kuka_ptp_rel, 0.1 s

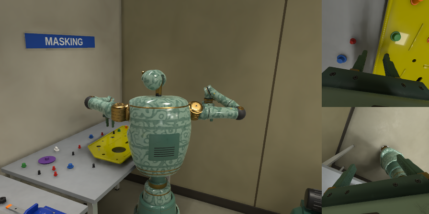R joints 134 100 -104 131 -137 145 -124, 284 -428 242, -1 0 -100, -98 -18 1, 110. L joints 99 42 -104 74 -112 94 -33, 570 303 103, -1 -2 -100, -58 -81 2, 43. Torso joints 334. Base. Camera -1403 291 794, 95 -20 -26, -20 -98 3

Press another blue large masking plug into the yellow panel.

L: PTP_REL {A1 0.03, A2 1.34, A3 -0.34, A4 -2.29, A5 0.53, A6 0.03, A7 -3.70}
